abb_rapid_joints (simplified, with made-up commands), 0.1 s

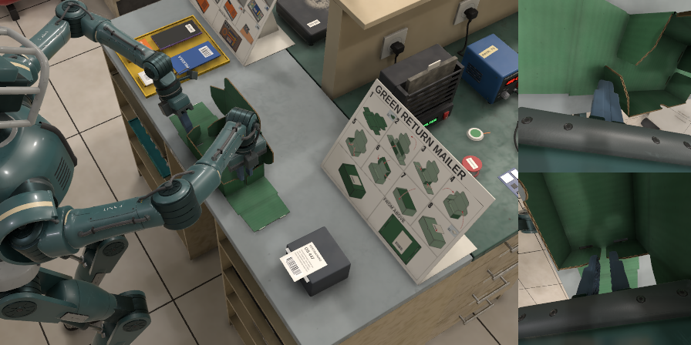R joints 105 19 -115 71 110 -77 -56, 556 -112 925, 1 0 -100, 98 22 1, 16. L joints 82 48 -90 108 89 -57 71, 475 104 894, 19 -46 -87, 19 -85 50, 0. Torso joints 349. Base. Camera 247 -1022 2278, 21 54 -82, 93 -38 -1
T_ROB_R: MoveAbsJ [105.0,19.1,-114.5,71.0,109.9,-76.6,-56.0], v10, fine, tool0;
T_ROB_R: g_MoveTo 15.5;
T_ROB_L: MoveAbsJ [82.4,48.5,-89.9,107.8,88.7,-56.7,71.5], v10, fine, tool0;
T_ROB_L: g_MoveTo 0.0;
Set_torso [349.2];
Set_base [0.0,0.0,0.0];

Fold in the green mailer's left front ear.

T_ROB_R: MoveAbsJ [103.9,18.8,-114.8,70.4,109.9,-76.2,-56.5], v60, fine, tool0;
T_ROB_R: g_MoveTo 18.3;
T_ROB_L: MoveAbsJ [82.4,41.4,-88.7,99.1,94.2,-60.0,67.3], v400, fine, tool0;
T_ROB_L: g_MoveTo 0.3;
